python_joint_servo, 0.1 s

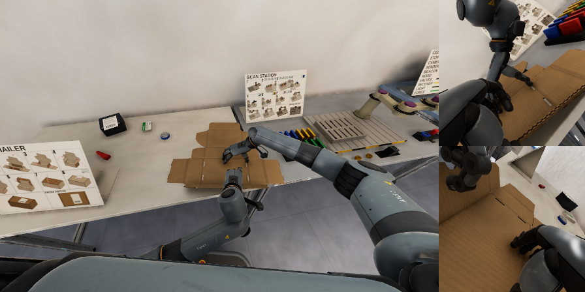R joints 52 37 -65 74 100 -53 -63, 577 -54 16, 2 3 -100, -5 100 3, 96, tips 16 -12 121, 29 106 123, 6 109 124, -18 107 121. L joints 0 12 -62 108 -39 -73 65, 422 -48 65, 23 -2 -97, -97 3 -23, 27, tips 17 -17 107, 27 -77 109, 6 -44 75, -13 -40 66. Torso joints 715. Base. Head 4 50. Camera 124 5 666, 65 4 -76, 6 -100 0
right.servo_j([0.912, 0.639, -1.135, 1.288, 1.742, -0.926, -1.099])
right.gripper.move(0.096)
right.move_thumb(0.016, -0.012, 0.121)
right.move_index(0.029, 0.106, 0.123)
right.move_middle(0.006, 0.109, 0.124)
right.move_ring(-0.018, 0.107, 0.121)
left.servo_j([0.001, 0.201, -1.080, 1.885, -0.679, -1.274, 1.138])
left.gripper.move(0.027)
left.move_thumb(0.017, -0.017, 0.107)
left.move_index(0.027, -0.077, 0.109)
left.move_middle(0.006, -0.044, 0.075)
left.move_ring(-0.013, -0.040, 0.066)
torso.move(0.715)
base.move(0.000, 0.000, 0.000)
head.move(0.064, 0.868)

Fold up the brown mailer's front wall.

right.servo_j([0.911, 0.621, -1.150, 1.262, 1.736, -0.932, -1.097])
right.gripper.move(0.087)
right.move_thumb(0.021, -0.009, 0.122)
right.move_index(0.029, 0.106, 0.124)
right.move_middle(0.006, 0.105, 0.126)
left.servo_j([0.014, 0.207, -1.069, 1.876, -0.668, -1.256, 1.134])
left.gripper.move(0.024)
left.move_thumb(0.018, -0.017, 0.107)
left.move_index(0.026, -0.070, 0.109)
left.move_middle(0.006, -0.044, 0.074)
left.move_ring(-0.013, -0.040, 0.067)
